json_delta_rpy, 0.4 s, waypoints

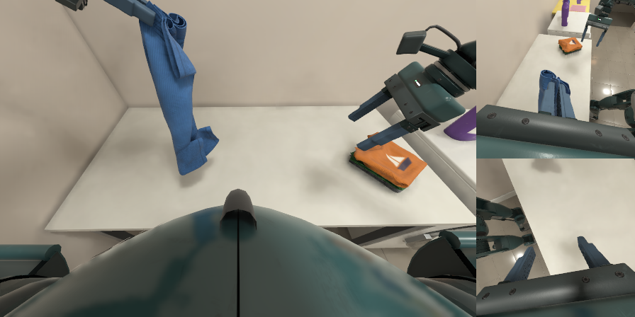R 367 -266 1138, 13 40 -90, 98 -18 6, 79. L 458 152 1312, 22 -79 -57, -97 -12 -22, 7. Base. Head 0 52. Camera 105 0 1370, 62 0 -79, 0 -100 0

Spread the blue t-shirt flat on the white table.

{"right": {"position": {"x": -0.1, "y": 0.1, "z": 36.4}, "rotation": {"roll": 0.0, "pitch": -0.1, "yaw": 0.0}}, "left": {"position": {"x": 0.0, "y": 0.1, "z": 36.6}, "grip": 0.07}, "base": {"forward": 0.0, "left": -0.1, "turn_left": 0.0}, "head": {"pan": 0.0, "tilt": -0.1}}
